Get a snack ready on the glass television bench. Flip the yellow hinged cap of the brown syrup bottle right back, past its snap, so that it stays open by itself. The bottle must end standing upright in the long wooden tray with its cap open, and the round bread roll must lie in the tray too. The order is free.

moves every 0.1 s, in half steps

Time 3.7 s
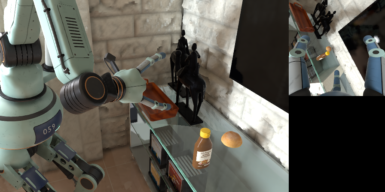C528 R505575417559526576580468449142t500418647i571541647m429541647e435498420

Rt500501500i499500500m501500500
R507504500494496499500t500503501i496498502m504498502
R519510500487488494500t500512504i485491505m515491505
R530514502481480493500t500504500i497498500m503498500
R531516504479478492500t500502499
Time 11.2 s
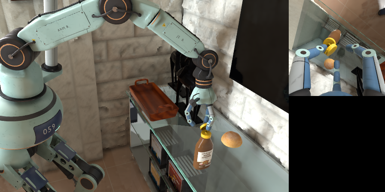C528 R555636457506599487460514591055t500463647i530517646m470517646e478529462

R488492526
R488496526t500501500m499501500
R488500526
R489504524
R491508523
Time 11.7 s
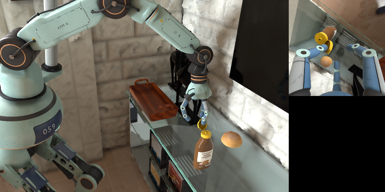C528 R552635463505599487460514591056t500464647i531517646m469518646e476526465

R494512520
R494512516
R494510509
hold
R500504500
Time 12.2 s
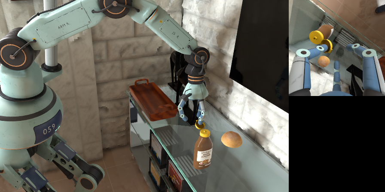C528 R550637467505599487460514591056t500464647i531517646m469518646e476526467

Rt500499500
hold
hold
R497482492497490492500
R495464482496480486500t500497500i503502500m497502500
R486470471495474484500
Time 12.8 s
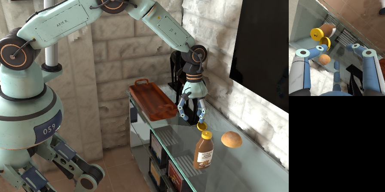C528 R550634465512598486455518587058t500463647i531518646m468518646e474521466

R482490464493470485500t500495500i505503500m496503500
R478502462493468485500t500497500
R475504461495468484500t500496500i504503500m496502500
R474504460495466484500t500497500
R474506460496466483500t500495500i504503500m495502500
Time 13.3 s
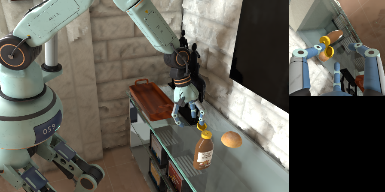C528 R545633456528595486437529572068t500458646i536521646m464521646e467511460

R476508458499468484500
R475508457499468484500t500495500i505503500m495503500
R477510460501468483500
R482516464504468483500t500496500i505502500m496503500
R492524469504468483500t500497500
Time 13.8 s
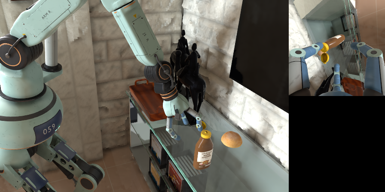C528 R539635445546589497423541549081t500452646i542524646m458524646e463508450

R502534477505468482500i502501500
R514546489507470481500
R528552499508472483500t500498500i502501500m498501500
R529550505508476486500t500498500
R526542507506482487500
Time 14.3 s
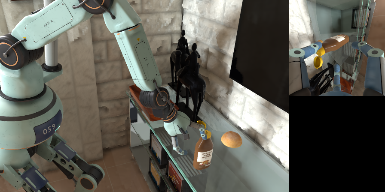C528 R543646442557580516419552529087t500448646i545526646m456526646e469521441

R515524505502490492500
R506508501
hold
hold
R518514503
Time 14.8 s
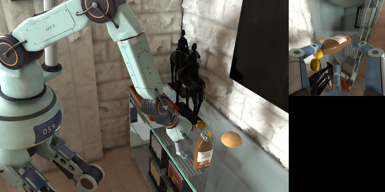C528 R547650443560577521420555524089t500447646i546526646m455526646e471525440

R538528507500498500500t500501500i498499500m502499500
R543536508t500505500i493497500m506496500
R543536508t500504500i497499500m503498500
R537532510t500507500i492496500m508496500
R531528511t500501500i501500500m499500500
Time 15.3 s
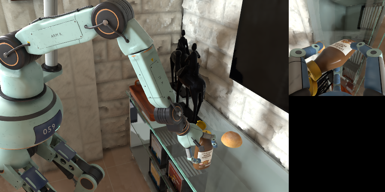C528 R557660446559577522420555524077t500453647i540523646m460523646e477536441

R519518507t500499500
hold
hold
Rt500505500i496498500m505498500
Rt500505500m505498500
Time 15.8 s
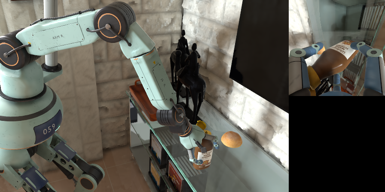C528 R559661447560577522420555524081t500452647i542524646m458524646e478539442

Rt500505500
Rt500505500i496498500m504498500
Rt500505500i496498500m504497500
Rt500505500i496498500
Rt500505500i496498500m504498500
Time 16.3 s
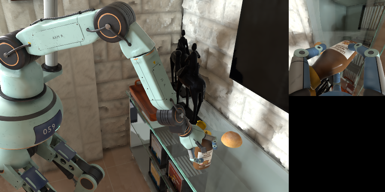C528 R559661446560577522420555524065t500460647i536521646m465520646e478539442

Rt500505500i496498500m504498500
Rt500505500i496498500m504498500
Rt500505500i501500500m504498500
Rt500501500i499499500m501500500
Rt500507498i490495498m508495498
Rt500513495i481490494m517490494
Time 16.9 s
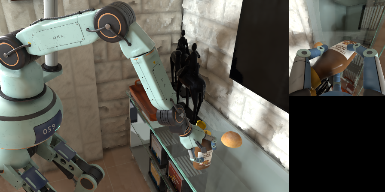C528 R559661446560577522420555524056t500466646i532518646m469519646e478539442

Rt500518493i476487491m522486491
Ri480491493m523486491
Rt500515495i483496494m523485490
Ri484499496m522485491
Ri484500496
Rt500513496i483501496m521485492
R498496501
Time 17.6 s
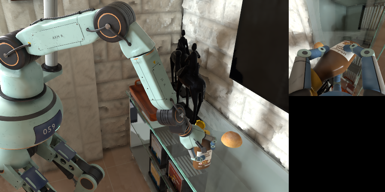C528 R559661446560577522420555523049t500470645i527512645m468519646e478539442

R498472504i483501495m521484491
R496444512502498499500
R490426533502494499500
R481426552500490500500
R473440577500484500500i483499495m522482490
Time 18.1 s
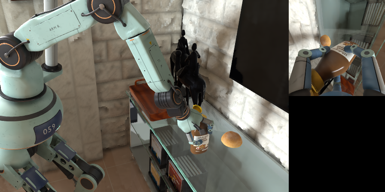C528 R556645455559577525419556519049t500471645i526515645m467520647e474526445

R467460590501482502500
R464468596501480502500
R464468596500478500500t499510497i484500495
R464468596502478499500
R464470596503480501500
